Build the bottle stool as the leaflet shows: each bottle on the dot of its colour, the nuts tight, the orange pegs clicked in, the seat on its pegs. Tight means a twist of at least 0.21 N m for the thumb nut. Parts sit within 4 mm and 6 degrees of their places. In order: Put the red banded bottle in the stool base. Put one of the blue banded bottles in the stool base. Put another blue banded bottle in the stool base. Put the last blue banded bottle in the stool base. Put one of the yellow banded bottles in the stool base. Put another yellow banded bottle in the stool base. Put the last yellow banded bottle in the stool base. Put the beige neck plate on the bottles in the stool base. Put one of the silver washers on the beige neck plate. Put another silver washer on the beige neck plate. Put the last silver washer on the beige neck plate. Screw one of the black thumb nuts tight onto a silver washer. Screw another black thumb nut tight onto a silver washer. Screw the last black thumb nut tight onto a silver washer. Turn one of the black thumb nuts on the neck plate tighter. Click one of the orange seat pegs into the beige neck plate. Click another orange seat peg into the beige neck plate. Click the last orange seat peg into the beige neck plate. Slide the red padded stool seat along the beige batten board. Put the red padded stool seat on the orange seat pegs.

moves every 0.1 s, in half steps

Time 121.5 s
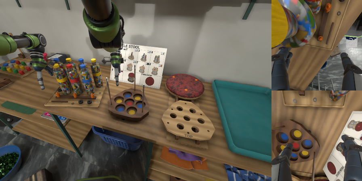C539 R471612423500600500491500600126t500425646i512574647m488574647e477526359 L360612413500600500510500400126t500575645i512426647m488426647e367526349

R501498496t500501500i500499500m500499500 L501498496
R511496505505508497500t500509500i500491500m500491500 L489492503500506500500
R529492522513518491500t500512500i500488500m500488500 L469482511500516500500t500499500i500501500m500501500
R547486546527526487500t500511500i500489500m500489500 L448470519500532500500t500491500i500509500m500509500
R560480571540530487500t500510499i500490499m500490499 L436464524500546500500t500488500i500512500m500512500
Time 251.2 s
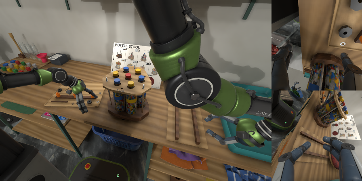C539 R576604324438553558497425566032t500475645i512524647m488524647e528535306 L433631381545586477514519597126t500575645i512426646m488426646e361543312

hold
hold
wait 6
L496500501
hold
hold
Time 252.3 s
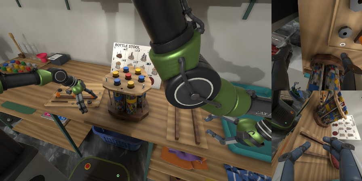C539 R576604324438553558497425566032t500475645i512524647m488524647e528535306 L433631381545586477514519597126t500575645i512426646m488426646e361542312

hold
L497516501
L495532503
L495538503
L496534501
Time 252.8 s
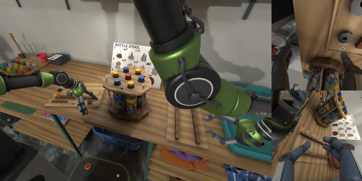C539 R576604324438553558497425566032t500475645i512524647m488524647e528535306 L432636381545586477514519597126t500575645i512426646m488426646e363543314

L497526501
L498520499
L498516499
L496514499
L498508499
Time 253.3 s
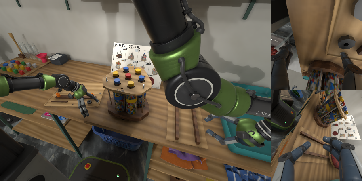C539 R576604324438553558497425566032t500475645i512524647m488524647e528535306 L432640382545586477514518597126t500575645i512426646m488426646e364544316

L496504501
L490504505
L486504512
L486504512
L489500507
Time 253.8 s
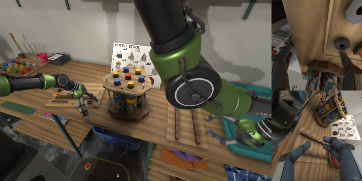C539 R576604324438553558497425566032t500475645i512524647m488524647e528535306 L431640383546586478515517597126t500573646i512426646m488426646e365544316

L493488502t500503499
L496474501
L497462501
L498460499t500499500
L499472497
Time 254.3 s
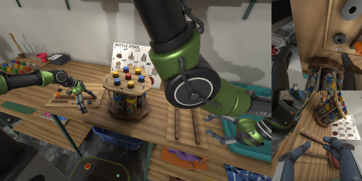C539 R576604324438553557497425566032t500475645i512524647m488524647e528535306 L431634384545586477514518597126t500575645i512426646m488426646e364543313

hold
L498496499
hold
hold
L506510494
L512522487
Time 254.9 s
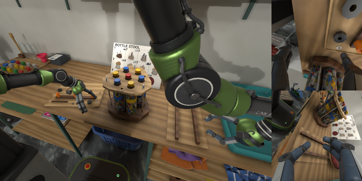C539 R576604324438553558497425566032t500475645i512524647m488524647e528535306 L431634383545586477514519597126t500575645i512426646m488426646e364543313

L512528487
L507526492
L503522497
L499518497
L499516497
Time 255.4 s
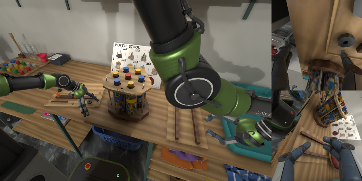C539 R576604324438553558497425566032t500475645i512524647m488524647e528535306 L433640382545586477514519597126t500575645i512426646m488426646e364544316

L498514499
hold
Lt500501500
hold
hold
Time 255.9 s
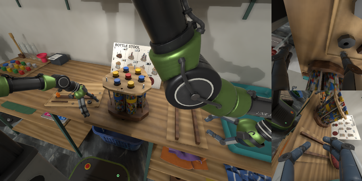C539 R576604323438553558497425566032t500475645i512524647m488524647e528535306 L433640382545586478514517598126t500574646i512426646m488426646e364544316

L492506504
L489504507
L484504510t500502499
L484504512t500504499
L486504510
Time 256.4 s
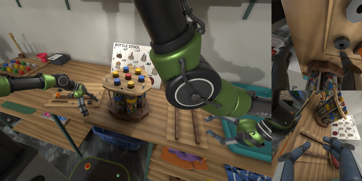C539 R576604324438553558497425566032t500475645i512524647m488524647e528535306 L431640383546586478515517597126t500574646i512426646m488426646e365544316

L490502505t500504499
L493488502
L496472501t500502499
L497458501t500500499
L498458499t500498500
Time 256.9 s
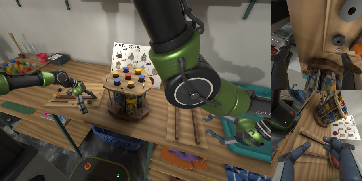C539 R576604324438553557497425566032t500475645i512524647m488524647e528535306 L431636384545586477514518597126t500577645i512426646m488426646e365544314

L499470497
hold
hold
hold
hold
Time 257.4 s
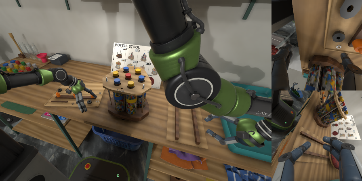C539 R576604324438553558497425566032t500475645i512524647m488524647e528535306 L431633384545586477514519597126t500575645i512426646m488426646e364543313

L497478501502502501500t500491500i500509500m500509500
L499454502505502504500t500487500i500512500m500512500
L502424507509506511500t500488500i500511500m500511500
L505404510514510517500t500489500i500511500m500511500
L508388515518512522500t500488500i500511500m500511500
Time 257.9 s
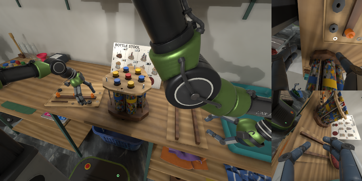C539 R576604324438553558497425566032t500475645i512524647m488524647e528535306 L431619386538591481517514598101t500559646i512442647m488441647e361542311

L507382517520514525500t500488500i500511500m500511500
L507380517520514525500t500489500i500511500m500511500
L509380518520514525500t500488495i500511496m500511497
L511380518520514525500t500488491i500511493m500511493
L512384523520514525500t500487484i500513486m500513487
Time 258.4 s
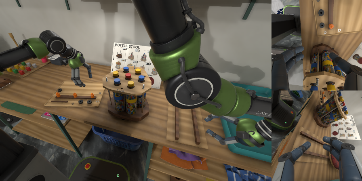C539 R576604324438553558497425566032t500475645i512524647m488524647e528535306 L433593390518598493526502597063t500540640i512460642m488460642e358542315

L512396529520514525500t500488488i500512487m500512487
L515414534518514522500t500489493i500511491m500511491
L517440539515512519500t500489498i500510497m500510496
L516464536512508514500t500489499i500510499m500509498
L511482526508506509500t500487499i500513499m500513499
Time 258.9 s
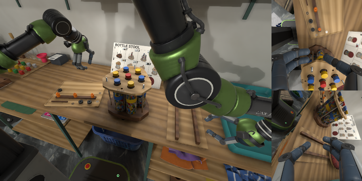C539 R576604324438553557497425566032t500475645i512524647m488524647e528535306 L437578398503600504534495594028t500522630i512477631m488476631e365545324

Lt500497500i500506500m500507500
R496498499 Lt500494497i500504498m500505498
L497500497500500500500t500497500i500503500m500503500
Lt500495498i500504499m500504499
Lt500489494i500509496m500509496
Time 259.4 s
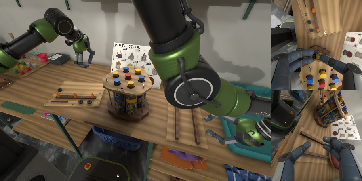C539 R576604324438553558497425566032t500475645i512524647m488524647e528535306 L437578399502600505536495593012t500514628i512485630m488485630e366545325

Lt500499500i500501500m500501500
Lt500494497i500505498m500505498
Lt500505504i500497502m500497502
Lt500498500i500502500m500503500
Lt500505503i500498502m500498502
Lt500503502
hold
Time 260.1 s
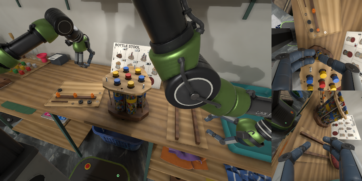C539 R576604324438553558497425566032t500475645i512524647m488524647e528535306 L437578399502600505535495593008t500513628i512488630m488488630e366545325

hold
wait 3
L496504499
L496526499
L496554499
L498588499
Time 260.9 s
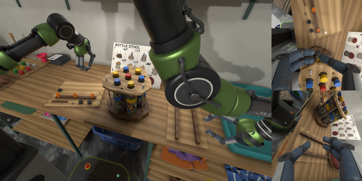C539 R576604324438553558497425566032t500475645i512524647m488524647e528535306 L437584399502600505535495593010t500514629i512487630m488487630e365545325

L498614499
L499630497
L499636497
L497638497
L497636497
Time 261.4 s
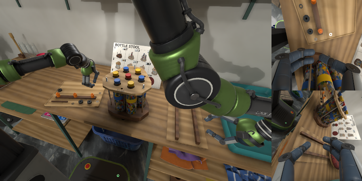C539 R576604324438553558497425566032t500475645i512524647m488524647e528535306 L437613399502600504535495593010t500514629i512487630m488487630e365545324

L497634497
L499628497
L499608497
L499580497
L497546497
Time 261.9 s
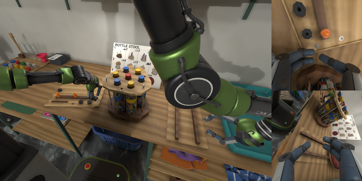C539 R576604324438553557497425566032t500475645i512524647m488524647e528535306 L437637399502600505535495593010t500514629i512487630m488487630e370546329

L498520499
hold
hold
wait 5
L489510503500490500500
L484522505500482500500
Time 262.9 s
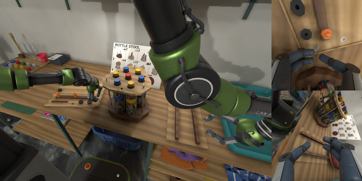C539 R576604324438553558497425566032t500475645i512524647m488524647e528535306 L437639399502600505534495594010t500514629i512487630m488487630e371546329

L484530505500484500500
L491532503500490500500
L496528501
L498524499
L498520499
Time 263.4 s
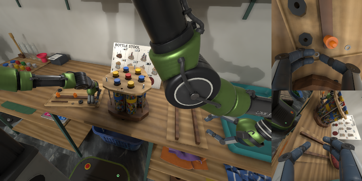C539 R576604324438553557497425566032t500475645i512524647m488524647e528535306 L435646400501600505527495596010t500514629i512487630m488487630e373546332

L498516499
L498510499
hold
hold
Li500500501
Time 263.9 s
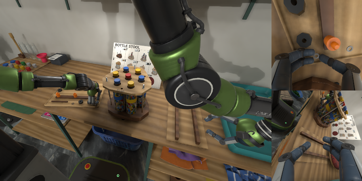C539 R576604324438553558497425566032t500475645i512524647m488524647e528535306 L435647400502600505527495596010t500514629i512487630m488487630e374546333

Lt500501501m500500501
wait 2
Lt500496501i500504501m500505501
Lm500505500
Lt500495500i500505500m500505500
Lt500495500i500505500m500505500
L495502494t500495500i500505500m500505500
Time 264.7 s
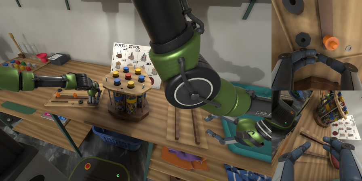C539 R576604324438553558497425566032t500475645i512524647m488524647e528535306 L435647401502600505527494596002t500510629i512491631m488492631e375546333

L494498494t500499500i500501500m500501500
L495492494t500497498i500502498m500502498
L495488496t500496496i500502497m500502497
L499480497t500495497i500504498m500504498
L498474499
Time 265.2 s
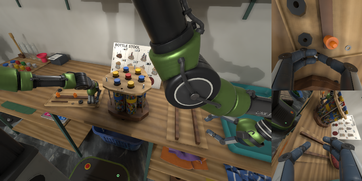C539 R576604324438553558497425566032t500475645i512524647m488524647e528535306 L435645400502600505527495596002t500511630i512492631m488492631e373546332

L498468499
L498462499
L499468497
L496480499
hold
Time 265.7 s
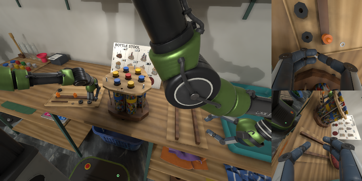C539 R576604324438553558497425566032t500475645i512524647m488524647e528535306 L435639400502600505527495596001t500511630i512492631m488493631e371546329

hold
hold
L499474497
L499448497
L498414499
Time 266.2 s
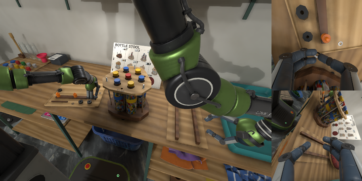C539 R576604324438553557497425566032t500475645i512524647m488524647e528535306 L435635400502600505527495596001t500511630i512492631m488493631e369546328

L498392499
L498376499
L498368499
L496366499
L496368499
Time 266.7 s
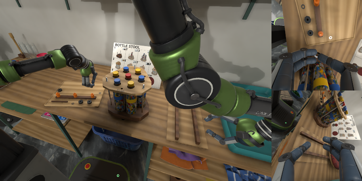C539 R576604324438553558497425566032t500475645i512524647m488524647e528535306 L435609400502600505527495596001t500511630i512492631m488493631e364545324

L498372499
L499380497
L506400494
L517424486
L539452476500502500500
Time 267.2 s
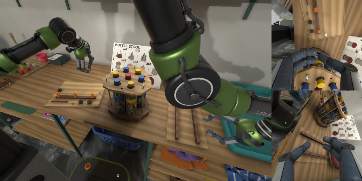C539 R576604324438553558497425566032t500475645i512524647m488524647e528535306 L436584399502600505527495596001t500511630i512492631m488493631e365545325

L559474464500504500500
L582490450500504500500
L598496440503506499500
L598498440
L586502447501504498500
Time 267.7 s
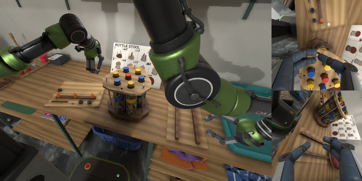C539 R576604324438553557497425566032t500475645i512524647m488524647e528535306 L454581389502600506530493595001t500511630i512492631m488493631e372546332

L562512461
L537522474
L517520486500502500500
hold
hold
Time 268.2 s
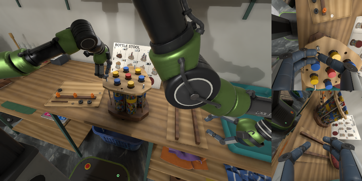C539 R576604324438553557497425566032t500475645i512524647m488524647e527535306 L463584384502600507531493595001t500511630i512492631m488493631e376546334

hold
hold
hold
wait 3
L494508505
L493518510
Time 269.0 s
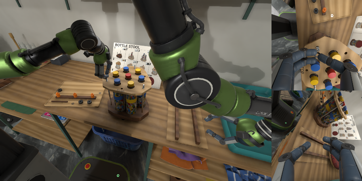C539 R576604324438553558497425566032t500475645i512524647m488524647e528535306 L463585384502600506532493595001t500511630i512492631m488493631e376546334

L493522508
L497520503
L498516499501500498500
L498512499
L496508499
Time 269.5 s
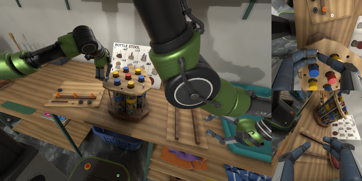C539 R576604324438553558497425566032t500475645i512524647m488524647e528535306 L463589385503600506531493595001t500511630i512492631m488493631e375546334

hold
Lt500494496i500503499m500503498
hold
hold
L499502497
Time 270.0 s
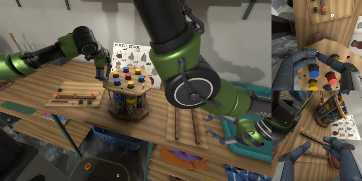C539 R576604324438553558497425566032t500475645i512524647m488524647e528535306 L462590385503600506531493595001t500510630i512492632m488492631e375546334

L499504497t500496498i500502499m500503499
L499504497t500499499i500501499m500501499
Lt500501500i500499500m500499500
Lt500503500i500498500m500498500
Lt500504500i500496500m500496500
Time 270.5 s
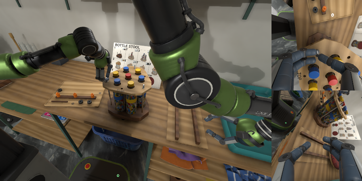C539 R576604324438553558497425566032t500475645i512524647m488524647e528535306 L463590385503600506531493595004t500512629i512491632m488491631e375546334

L496502499t500505500i500495500m500495500
L496500499t500505500i500495499m500495499
Lt500502500
L498494499
L498476499t500499500
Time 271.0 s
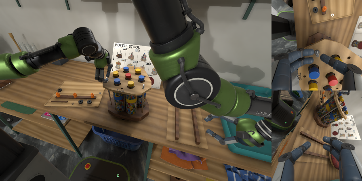C539 R576604324438553558497425566032t500475645i512524647m488524647e528535306 L462590385503600506531493595014t500517629i512485631m488486630e375546334

L496454499
L491442503497494497500
L480442511493484496500
L464456520486468490500
L449474528478450483500i500501500
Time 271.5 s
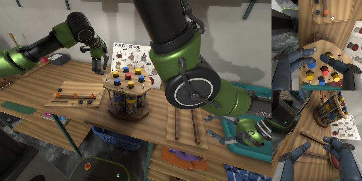C539 R576604324438553558497425566032t500475645i512524647m488524647e528535306 L459580388507600502519497598014t500516629i512485631m488485630e376546334

L446488527472436477500
L449492522468426473500
L457496516469422472500
L465498510469420472500
L474502509468420473500
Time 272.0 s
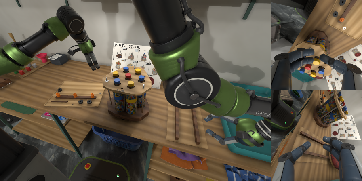C539 R576604324438553558497425566032t500475645i512524647m488524647e528535306 L450578392531594488466522591013t500516629i512486631m488485630e373546332

L481504509468420475500
L486508512470420476500
L487510515471418478500
L486514517472416481500
L488516519472416483500
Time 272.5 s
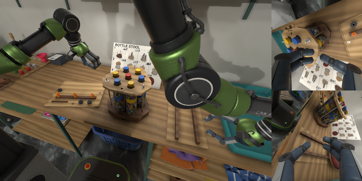C539 R576604324438553558497425566032t500475645i512524647m488524647e528535306 L448580395553585495427549548013t500516629i512486631m488485630e372546330

L487522521473416487500
L484526524474414490500
L482532526473414492500
L479536527474414496500
L475540528473414498500
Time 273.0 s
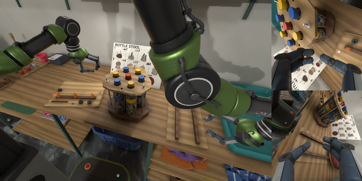C539 R576604324438553558497425566032t500475645i512524647m488524647e528535306 L445587401556582514420557484013t500516629i512486631m488485630e373546331

L475542526475418501500
L480530517483442501500
L489514507491470501500
hold
hold
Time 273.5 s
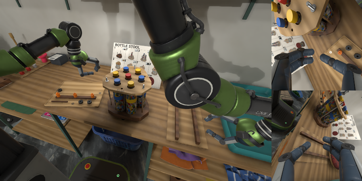C539 R576604324438553557497425566032t500475645i512524647m488524647e528535306 L442592404549584523430554453013t500516629i512486631m488485630e375546332

hold
L487520507491472501500
L476540516482442505500
L469554520475422507500
L467560519472416508500
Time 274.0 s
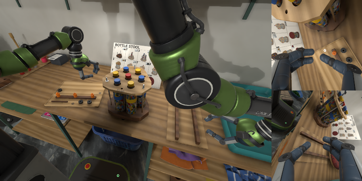C539 R576604324438553558497425566032t500475645i512524647m488524647e528535306 L439599407538588528448546427013t500516629i512486631m488485630e376546334

L467562517472414510500
L470562516470414510500
L472564515470414510500
L477564514468416509500
L481562513468416509500
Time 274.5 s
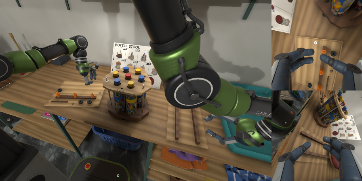C539 R576604324438553558497425566032t500475645i512524647m488524647e528535306 L433614411513596523503523403013t500516629i512486631m488485630e380546340

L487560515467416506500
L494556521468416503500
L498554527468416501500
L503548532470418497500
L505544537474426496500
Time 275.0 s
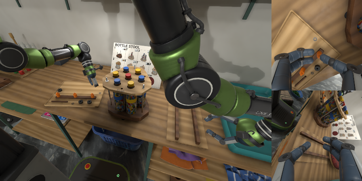C539 R576604324438553558497425566032t500475645i512524647m488524647e528535306 L432626416502600503561501421013t500516629i512486631m488485630e385544353

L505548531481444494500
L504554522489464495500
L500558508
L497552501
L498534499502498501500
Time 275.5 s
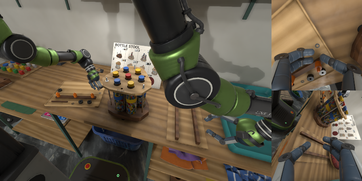C539 R576604324438553557497425566032t500475645i512524647m488524647e528535306 L433638420504600496577494436013t500516629i512486631m488485630e388541363

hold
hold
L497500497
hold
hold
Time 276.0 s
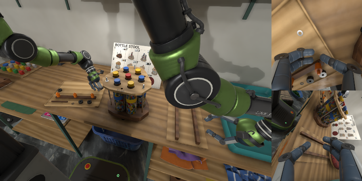C539 R576604324438553558497425566032t500475645i512524647m488524647e528535306 L433639420504600497577495437013t500516629i512486631m488485630e388541364

hold
hold
L498500508500488500500
L497500518500474500500
L494500525501462498500
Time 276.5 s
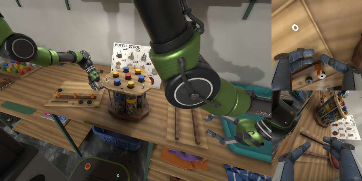C539 R576604324438553558497425566032t500475645i512524647m488524647e528535306 L433639422504600497583495444013t500516629i512486631m488485630e388541364

L494500527501458498500
L494500527500456500500
L494500527500456500500
L494500527500456500500
L494500527501458498500
